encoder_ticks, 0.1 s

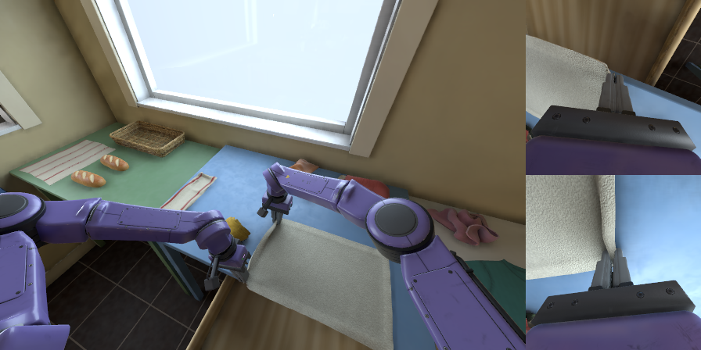R joints 96 -6 57 51 91 85 -139, 577 26 845, -1 -5 -100, 26 96 -5, 8. L joints 102 54 60 129 79 62 -140, 355 105 856, -8 -33 -94, 17 92 -34, 3. Torso joints 729. Base. Head 9 41. Camera 132 13 1453, 74 11 -66, 15 -99 0
3143,1978,2698,2627,3086,3014,466,8,3211,2666,2730,3514,2943,2755,460,3,729,0,0,2048,2146,2518

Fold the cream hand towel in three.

3143,1990,2696,2642,3085,3007,471,7,3211,2663,2730,3512,2944,2757,459,0,729,0,0,2048,2146,2518
